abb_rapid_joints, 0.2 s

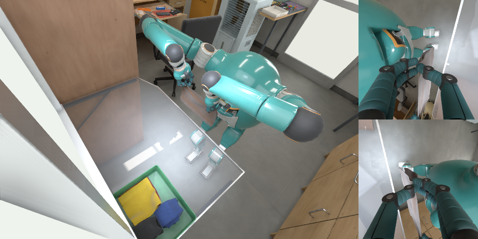R joints 121 88 -69 136 142 -95 -97, 239 -202 991, -47 3 -88, -88 7 47, 0, tips 0 -4 144, 12 -3 144, -12 5 147. L joints 143 47 -88 116 -34 79 85, 252 4 992, -47 4 -88, 88 -7 -47, 0, tips 0 5 142, 12 -8 145, -12 -7 145. Torso joints 381. Base. Camera 814 227 1574, -50 -38 -78, -71 69 12
T_ROB_R: MoveAbsJ [120.7,87.7,-68.9,136.3,142.0,-95.4,-96.8], vmax, fine, tool0;
T_ROB_R: g_MoveTo 0.0;
T_ROB_R: Set_thumb [0.0,-4.2,144.5];
T_ROB_R: Set_index [11.5,-3.1,143.9];
T_ROB_R: Set_middle [-11.5,5.0,147.0];
T_ROB_L: MoveAbsJ [143.1,46.7,-88.5,115.9,-34.5,78.8,84.7], vmax, fine, tool0;
T_ROB_L: g_MoveTo 0.0;
T_ROB_L: Set_thumb [0.0,4.8,141.7];
T_ROB_L: Set_index [11.5,-8.1,145.0];
T_ROB_L: Set_middle [-11.5,-6.9,144.7];
Set_torso [380.8];
Set_base [0.0,0.0,0.0];

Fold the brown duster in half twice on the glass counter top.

T_ROB_R: MoveAbsJ [119.3,87.9,-71.6,137.9,138.9,-92.9,-97.9], vmax, fine, tool0;
T_ROB_R: Set_thumb [0.0,16.2,132.0];
T_ROB_R: Set_index [11.5,-14.3,137.3];
T_ROB_R: Set_middle [-11.5,-14.6,136.9];
T_ROB_L: MoveAbsJ [141.5,46.2,-89.9,117.5,-36.6,76.5,84.7], vmax, fine, tool0;
T_ROB_L: Set_thumb [0.0,-8.9,134.4];
T_ROB_L: Set_index [11.5,6.8,137.9];
T_ROB_L: Set_middle [-11.5,6.1,138.5];
